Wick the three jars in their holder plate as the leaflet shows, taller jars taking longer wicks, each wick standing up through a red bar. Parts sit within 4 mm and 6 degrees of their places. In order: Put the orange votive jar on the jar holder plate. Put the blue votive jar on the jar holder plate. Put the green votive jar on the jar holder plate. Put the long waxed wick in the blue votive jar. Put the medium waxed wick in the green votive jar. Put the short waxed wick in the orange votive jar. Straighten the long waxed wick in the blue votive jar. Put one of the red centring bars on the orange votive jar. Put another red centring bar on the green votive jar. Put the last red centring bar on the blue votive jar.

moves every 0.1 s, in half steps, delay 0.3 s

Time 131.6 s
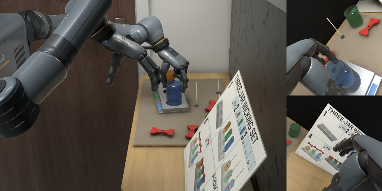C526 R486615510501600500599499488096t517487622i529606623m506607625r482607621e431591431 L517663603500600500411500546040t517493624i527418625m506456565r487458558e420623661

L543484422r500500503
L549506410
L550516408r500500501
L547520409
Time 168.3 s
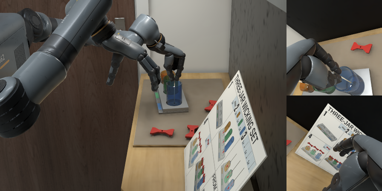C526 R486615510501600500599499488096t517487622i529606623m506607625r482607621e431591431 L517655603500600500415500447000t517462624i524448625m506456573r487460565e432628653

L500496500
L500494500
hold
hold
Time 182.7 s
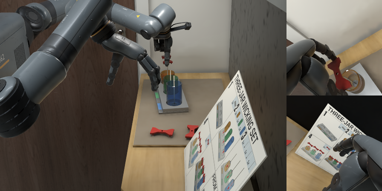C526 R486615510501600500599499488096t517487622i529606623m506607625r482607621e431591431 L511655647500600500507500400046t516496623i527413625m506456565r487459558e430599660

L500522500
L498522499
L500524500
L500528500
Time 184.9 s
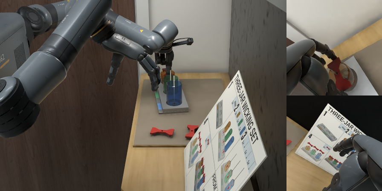C526 R486615510501600500599499488096t517487622i529606623m506607625r482607621e431591431 L511668647499600501510501400050t516499623i528410625m506456565r487459558e432606658

L496434456500526500500m500500504r500500503
L495446447499534502500r500500502
L494462442499536502500
L495472440500536500500
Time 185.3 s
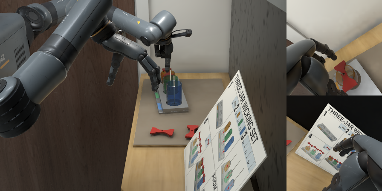C526 R486615510501600500599499488096t517487622i529606623m506607625r482607621e431591431 L511658644499600501503501400051t516500623i528408625m506456572r487460565e431600659

L495480440498536499500
L497484441498536499500
L495488440500536500500
L495492440500538500500
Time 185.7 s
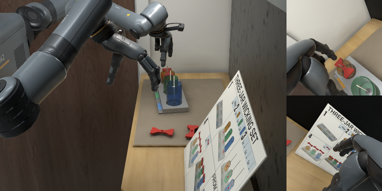C526 R486615510501600500599499488096t517487622i529606623m506607625r482607621e431591431 L510648631499600502477501403051t516500623i528408625m506456574r487460566e430597660

L497496441500538500500
L494498442498536499500
L494498442498536499500
L494500442499536502500e508500497
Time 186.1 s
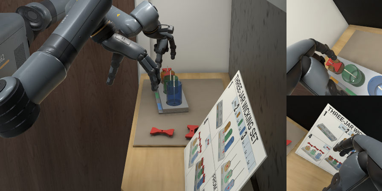C526 R486615510501600500599499488096t517487622i529606623m506607625r482607621e431591431 L509646618500600502451501413051t516500623i528408625m506456574r487460566e431597659

L495502440500536500500e512500492
L497504441498536499500
L497506441498536499500
L495506440500536500500
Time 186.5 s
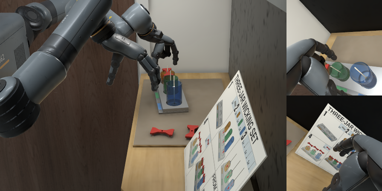C526 R486615510501600500599499488096t517487622i529606623m506607625r482607621e431591431 L508645606500600501429501429051t516500623i528408625m506456574r487460566e432597659

L495508440500536500500
L496508443498536499500
L495512440497536501500
L495514440499536502500
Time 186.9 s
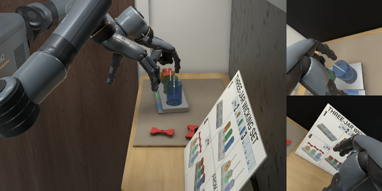C526 R486615510501600500599499488096t517487622i529606623m506607625r482607621e431591431 L507647593500600501413501451051t516500623i528408625m506456574r487460566e435599657

L495518440500536500500
L497522441498536499500
L494528442498538499500
L494536442498536499500
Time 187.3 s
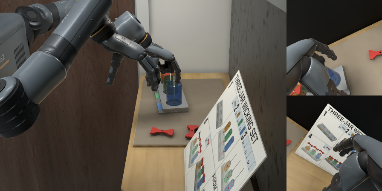C526 R486615510501600500599499488096t517487622i529606623m506607625r482607621e431591431 L506649580499600501403500476051t516500623i528408625m506456574r487460566e438603655

L496550443500536500500e517526483
L497562447500534500500
L498564461498524499500
L498562476498514499500
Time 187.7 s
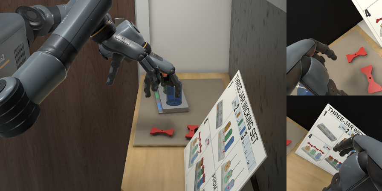C526 R486615510501600500599499488096t517487622i529606623m506607625r482607621e431591431 L505655567500600500400500504051t516500623i528408625m506456574r487460566e442608652

L498550489
L498534495500504500500
L500518500
hold
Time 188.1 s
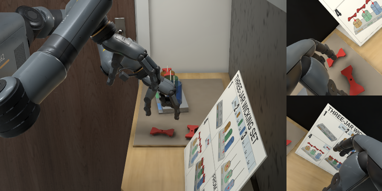C526 R486615510501600500599499488096t517487622i529606623m506607625r482607621e431591431 L505668559500600500403500522051t516500623i528408625m506456574r487460566e445615648

hold
hold
L498508499
L496516499
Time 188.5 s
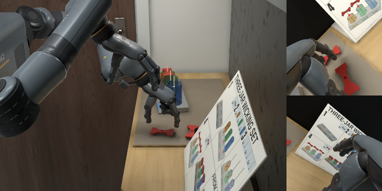C526 R486615510501600500599499488096t517487622i529606623m506607625r482607621e431591431 L505673558500600500403500524051t516500623i528408625m506456574r487460566e444618648

L498524499
L499528502500498500500
L499526502
L500520500
L498512499
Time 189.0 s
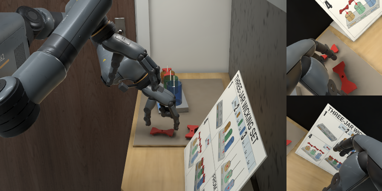C526 R486615510501600500599499488096t517487622i529606623m506607625r482607621e431591431 L504676558500600500403500524051t516500623i528408625m506456574r487460566e444620647

hold
L500502500
hold
L500500500
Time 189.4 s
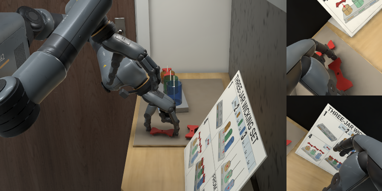C526 R486615510501600500599499488096t517487622i529606623m506607625r482607621e431591431 L504680558500600500403500523051t516500623i528408625m506456574r487460566e444622647

hold
Lt501496500i500503500
Lt501494500i500505500
Lt500494500i499505500
Lt500498500i500501500
Lt500495501i500505501m500500499r500500499
Lt501492501i500507501m500500497r500500497
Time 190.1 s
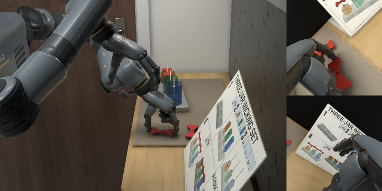C526 R486615510501600500599499488096t517487622i529606623m506607625r482607621e431591431 L504681558500600500403500523046t517496623i527410625m506456574r487460566e444622647

L500498500
L502490507500504500500m500500497r500500497
L502478516500510500500m500500497r500500497e493468519
L505464532498518499500t501494500m500500497r500500497
L507454548500526500500
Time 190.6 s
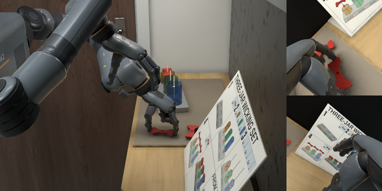C526 R486615510501600500599499488096t517487622i529606623m506607625r482607621e431591431 L504680558500600500403500523045t517495624i527411625m506456572r487460564e444622647

L511448560500532500500m500500497r500499498
L512448564499534502500
L511450566499534502500
L512450564500536500500m500499498r500499498
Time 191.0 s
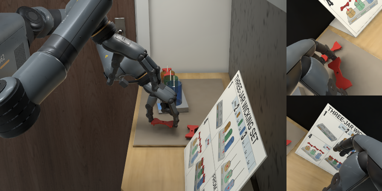C526 R486615510501600500599499488096t517487622i529606623m506607625r482607621e431591431 L505674564500600500406500535045t517495624i527411625m506456569r487460561e440613653

L512452564500536500500
L512452564500534500500
L513454567500534500500
L512454564501536503500
